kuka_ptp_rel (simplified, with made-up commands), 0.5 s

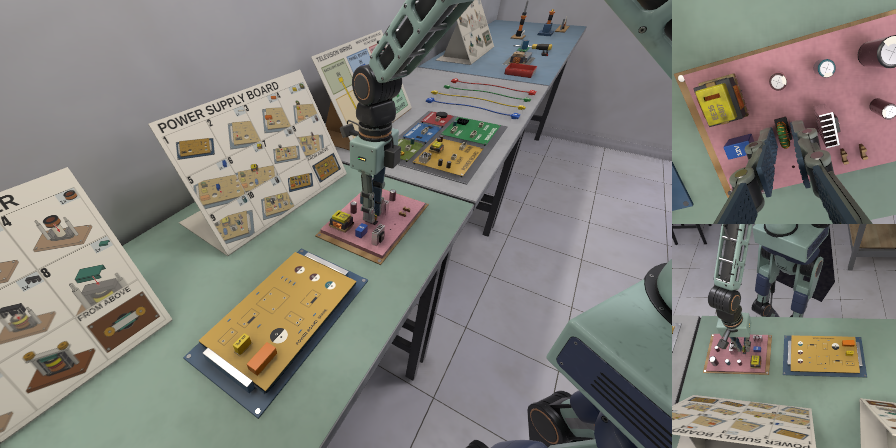R joints -24 45 -10 94 11 42 -21, 540 152 48, -1 0 -100, 50 -87 0, 19. Torso joints 413. Base. Camera -6 490 528, 71 -32 -63, -43 -90 -3

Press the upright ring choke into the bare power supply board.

PTP_REL {A1 0.19, A2 0.37, A3 0.18, A4 0.34, A5 0.13, A6 -1.18, A7 -0.19}
GRIP(0.1)
